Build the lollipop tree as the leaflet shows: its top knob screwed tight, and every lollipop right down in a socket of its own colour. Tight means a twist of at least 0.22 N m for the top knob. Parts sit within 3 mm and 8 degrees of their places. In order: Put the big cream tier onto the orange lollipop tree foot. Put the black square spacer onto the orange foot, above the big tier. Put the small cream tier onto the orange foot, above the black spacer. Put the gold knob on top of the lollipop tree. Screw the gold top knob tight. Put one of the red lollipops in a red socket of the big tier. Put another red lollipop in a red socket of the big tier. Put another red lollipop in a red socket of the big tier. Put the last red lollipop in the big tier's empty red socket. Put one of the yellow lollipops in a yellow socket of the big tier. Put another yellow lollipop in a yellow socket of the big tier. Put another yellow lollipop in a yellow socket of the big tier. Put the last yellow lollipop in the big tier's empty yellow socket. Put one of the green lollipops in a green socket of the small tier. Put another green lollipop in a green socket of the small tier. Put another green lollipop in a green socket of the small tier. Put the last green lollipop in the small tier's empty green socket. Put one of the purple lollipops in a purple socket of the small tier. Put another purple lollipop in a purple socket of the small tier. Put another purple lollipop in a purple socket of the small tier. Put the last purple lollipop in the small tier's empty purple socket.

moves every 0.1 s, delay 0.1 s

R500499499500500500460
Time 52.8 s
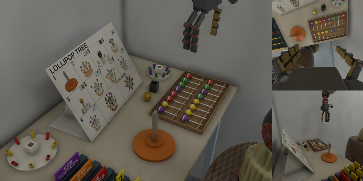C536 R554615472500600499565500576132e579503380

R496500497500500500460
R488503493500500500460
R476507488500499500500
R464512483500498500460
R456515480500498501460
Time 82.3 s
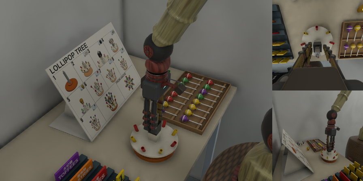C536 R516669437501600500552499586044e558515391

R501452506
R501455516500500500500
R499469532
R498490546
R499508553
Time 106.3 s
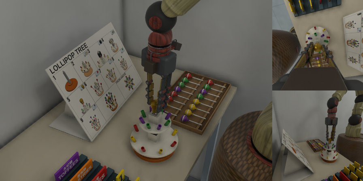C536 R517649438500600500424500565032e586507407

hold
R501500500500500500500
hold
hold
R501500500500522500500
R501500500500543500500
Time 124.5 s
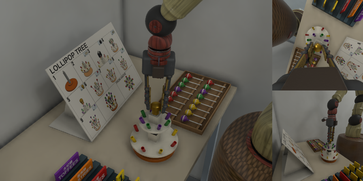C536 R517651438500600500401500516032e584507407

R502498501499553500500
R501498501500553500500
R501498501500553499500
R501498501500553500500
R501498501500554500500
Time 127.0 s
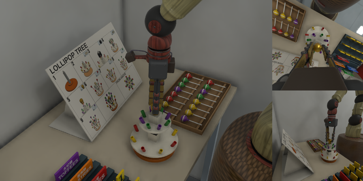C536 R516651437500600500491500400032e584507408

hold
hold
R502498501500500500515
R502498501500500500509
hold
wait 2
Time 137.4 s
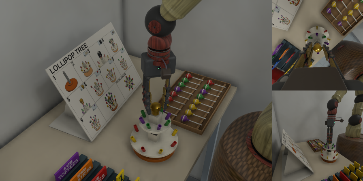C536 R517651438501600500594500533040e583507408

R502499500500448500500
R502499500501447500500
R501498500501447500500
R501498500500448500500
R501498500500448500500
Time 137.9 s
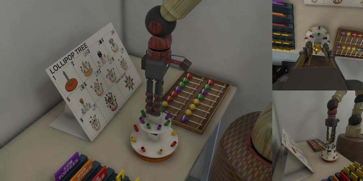C536 R517651438500600500526500597041e584507408

R501499500500448500500
R502499500500447500500
R502499500500447500500
R502498500500448501500
R501498500500448501500
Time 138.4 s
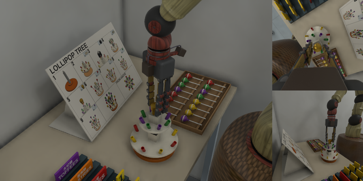C536 R517652438501600500435501576040e583507408

R501498500501448500500
R501499500501447500500
R501499500500447500500
R502499501500448500500
R502498501500448500500
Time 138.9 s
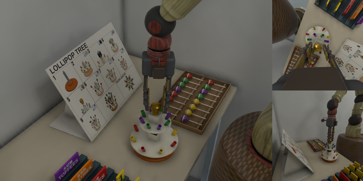C536 R517652438501600500401501490040e583507408

R502498500500452501500
R501498500500460501500
R501499500500474500500
R501499500500488500500
hold
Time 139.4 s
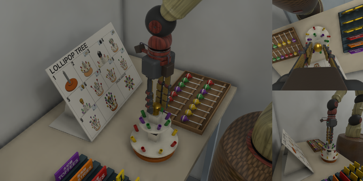C536 R517652438500600500430500429041e584507408

R502498500
hold
R502498500500500500488
hold
R501499500
hold
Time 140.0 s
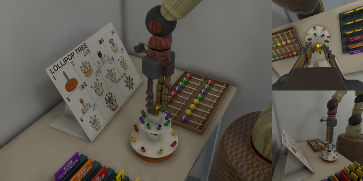C536 R517651438500600500431500428041e584507408

hold
hold
hold
R502498501500500500493
hold
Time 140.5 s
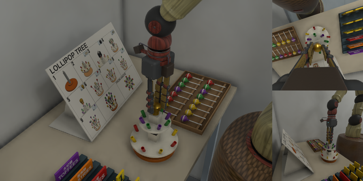C536 R516652437500600500431500428033e584507408

hold
R502498501500513500500
R502498501500534500500
R502498501500549500500
R502498501500554500500
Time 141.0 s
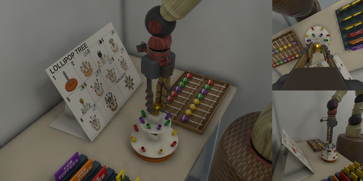C536 R516652438500600500416500445032e584507408

R502498501500555500500
R502498501500555500500
R502498500500556500500
R502498500500556500500
R501498501499555500500
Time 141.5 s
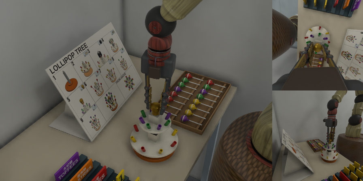C536 R517652438500600500409500541032e584507408

R501498501499554500500
R501498501500555500500
R501498501500555500500
R501498501499555500500
R501498501499555500500
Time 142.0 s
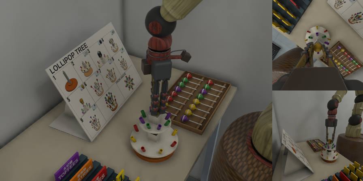C536 R517652437500600500486500599032e583507408

R501498501500555500500
R501498501500554501500
R501498502500555501500
R501498502500555501500
R501498502500555500500
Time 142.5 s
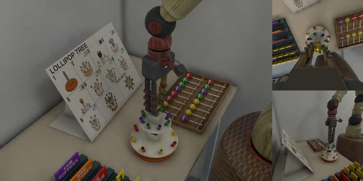C536 R517652437501600500576500565032e583507408

R501498502500555500500
R501498502500555501500
R501498502501554500500
R502498502501554500500
R502498502500555500500
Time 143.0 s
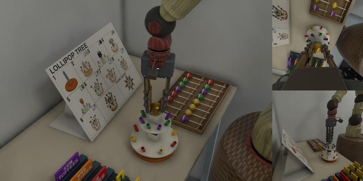C536 R517652437500600499596499470032e583507408

R502498502500556500504
R501498501500556500500
R501498501501552500500
R502498502501543501500
R501498501501529500500
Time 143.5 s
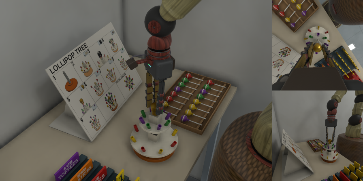C536 R517652437500600499529499404033e583507408

R502498502501515500500
hold
hold
hold
R501498502500500500500
hold
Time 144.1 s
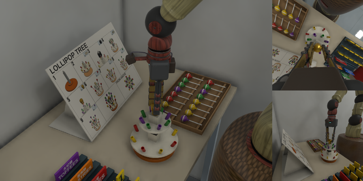C536 R517652437500600500503500400032e583507408

hold
R501498502500500500515
R501498502500500500510
hold
hold
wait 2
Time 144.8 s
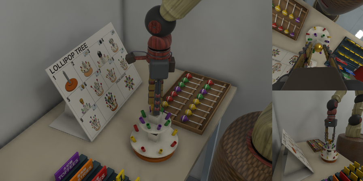C536 R517652438500600500503500400042e583507408

hold
hold
hold
R502498500
R502494500e500498500
R502487500e502493499
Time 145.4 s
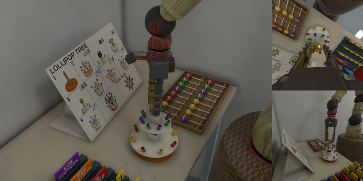C536 R517652438500600500503500400042e583507408

R501481500e503489499
R501483500e500488500
R502487500e498489501
R502490500e496490502
R501489500e497490502
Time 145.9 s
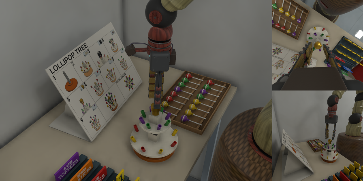C536 R517644438500600500503500400042e585502407

R501488500e498490501
R502488500e498490501
R502488500e498490501
R502488500e498490501
R501489500e497490501
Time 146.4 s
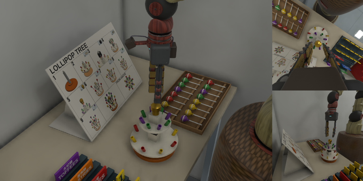C536 R517639438500600500503500400042e585496407

R501489500e498490501
R501489500e498491501
R502489500e498491501
R502488500e498490501
R502489500e497490502
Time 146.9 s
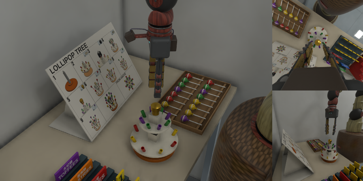C536 R517634438500600500503500400042e585491407

R502489500e497490502
R502488500e498490501
R501490500e497491502
Re494493503
hold
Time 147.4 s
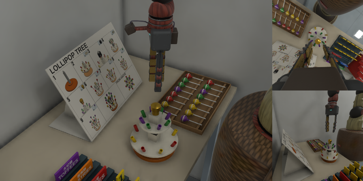C536 R517629438500600500503500400042e585485407

Re497499502
hold
R502498500500500501490
R502493500
R502485500
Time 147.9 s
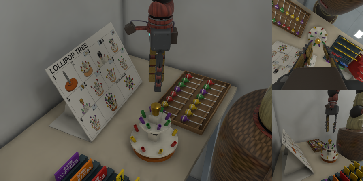C536 R517629438500600500503500400042e584484407

R503480504500496500500
R506480509499491499500
R507486516498486498500
R509495522498483498500
R511503525498482498500
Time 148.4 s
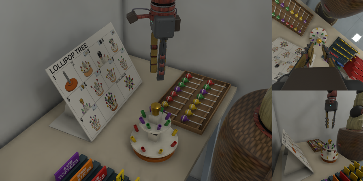C536 R518621441501600498515498401032e588483406

R512505525498481498500
R513506524498481497500
R512507525498482497500
R512509525497482497500
R512509525497481497500
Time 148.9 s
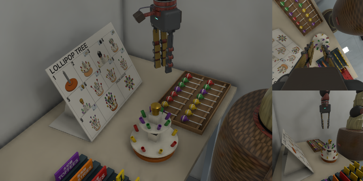C536 R523624454506600494547492412032e583484413

R512509525497481497500
R512510525496482498500
R513511525495483497500
R512511526496482497500
R512511526496482497500
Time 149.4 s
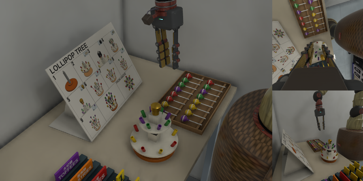C536 R529630468514598489573482434032e575488424

R512511526495482497500
R512512527494483497500
R512513526494483497500
R512513526494483497500
R513513526494482497500
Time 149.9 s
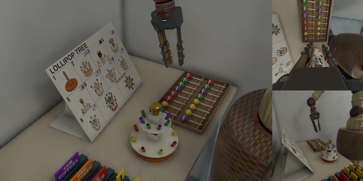C536 R535637482523596484589473463032e568495438

R513514527493482498500
R512514527493483498500
R512514527493483497500
R512514527493483497500
R512515526492484498500
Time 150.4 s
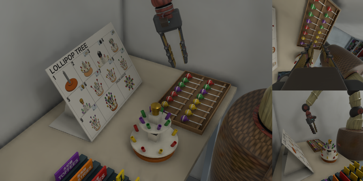C536 R541645497533592480594466497032e562505453

R513516527492484499500
R513516527491483499500
R513516527491483499500
R512517527491484499500
R513517527491484499500
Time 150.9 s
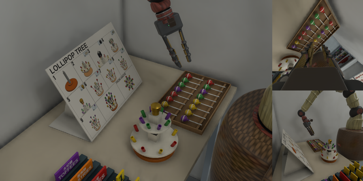C536 R547654512542587475589466531032e558518467

R513517527491484500500
R512517527491484501500
R512518527490485501500
R513519527490485501500
R512520527489485502500
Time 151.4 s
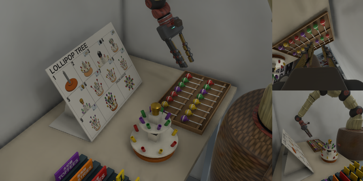C536 R553665527549582472576475561032e556533481

R512521526489485503500
R512521525490485504500
R511523522490486504500
R508522516492489504500
R504521508495493503500
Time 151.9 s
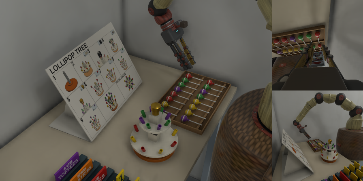C536 R559677542553579468557495582032e557551492

R502513502499496501500
hold
R500499498
hold
hold
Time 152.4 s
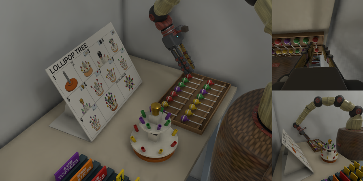C536 R560683544553579468552500586032e557558494

hold
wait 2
R500497498
R499497497
hold
hold
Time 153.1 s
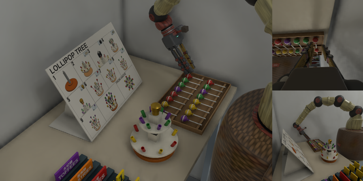C536 R560683544553579468552500586032e557558494

R500498498
hold
R500498498500500500496
R498500497
R496503496500499501500
R497508496
R498511497
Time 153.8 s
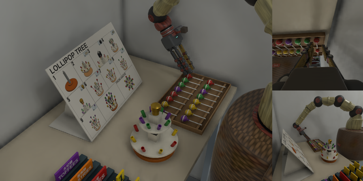C536 R559684543553579469551500586031e557558494

R500511498
R500508498500500500500
R500504498
hold
hold
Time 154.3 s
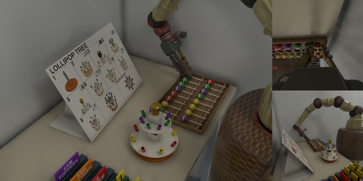C536 R559690543553579468551500586028e556562495

hold
hold
R501498499500500500494
hold
hold
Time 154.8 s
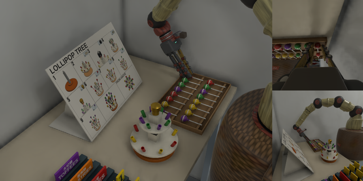C536 R559690543553579468551500586028e556562495

hold
hold
hold
hold
R500498498500500500494
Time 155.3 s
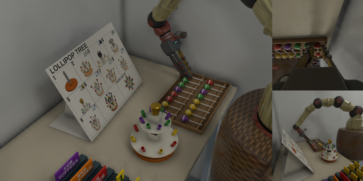C536 R559690543553579468551500586026e556562495

hold
hold
hold
R500490499
R500480498
R497470496503502499500
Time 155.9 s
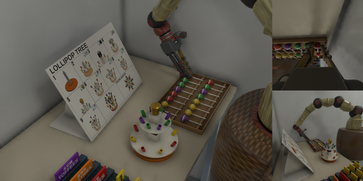C536 R559689543553579468551501586026e556561495

R493466491505504498500
R482466482510506497500
R472470472513508496500
R467475465515508496500
R466478462516508496500
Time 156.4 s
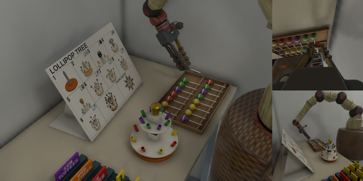C536 R552673536554581476557487581026e553544486

R466481461517509497500
R466483461517508498500
R468485461517507499500
R468486461517507500500
R469487461517507501500
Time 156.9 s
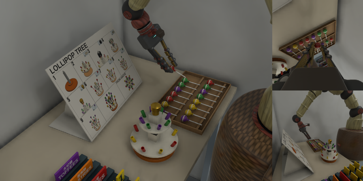C536 R534664516556583495566460564026e543528466

R470488461517507502500
R472489461517506502500
R472490462517506502500
R473491462517506503500
R473492463517506504500
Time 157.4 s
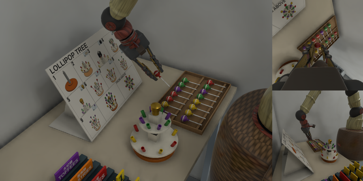C536 R518659495554583516573445540026e536520445

R475493463517506504500
R476494464517506504500
R477495464516506505500
R477495464516506506500
R479496464517506506500
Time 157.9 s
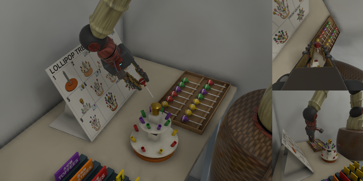C536 R503656475551578537580442513026e530519427

R480499464517506506500
R480501465516506507500
R482503466516506507500
R487508469515505507500
R494514473513505507500
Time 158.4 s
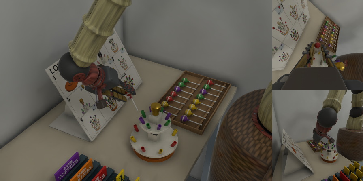C536 R492656456547569555587452487026e523524410

R501516483508503505500
R506515492503502502500
R505508498
R503502500500500501500
hold
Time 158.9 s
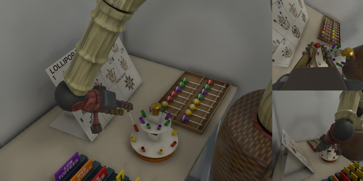C536 R491664448545564562589460476026e518531403

hold
hold
hold
R502499501
R503499502
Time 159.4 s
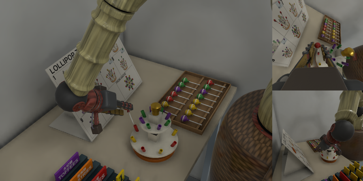C536 R491664448545565562589461477026e518531403

hold
hold
hold
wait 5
R503501499
R504505498
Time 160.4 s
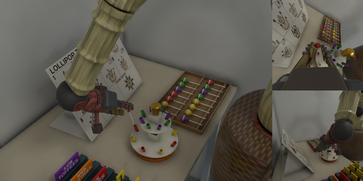C536 R491664448545565562589461477026e518531403

R505508497
R505508498
R506509498
R506508498
R504505498
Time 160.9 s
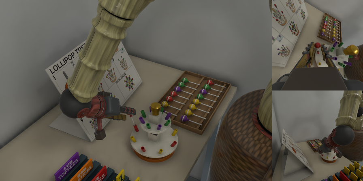C536 R493669447545564562589460477026e517533402

hold
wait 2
R502499500499500500514
R502499500499500500506
hold
hold
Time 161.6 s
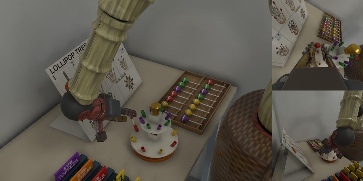C536 R494670447545564562589460477027e516534402

R501498501
hold
hold
hold
R499494499
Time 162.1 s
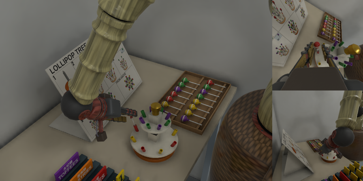C536 R494670447545565562589460477032e516534402

R496487497
R496477499498499499500
R500467504493497497500
R510463513488496495500
R523466524485495494500
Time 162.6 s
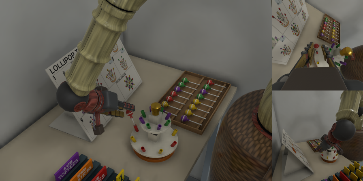C536 R492662447545566560588457481032e520528403

R532473531483494493500
R536479534483494493500
R538486534483494494500
R540491534483494494500
R541495534483494495500
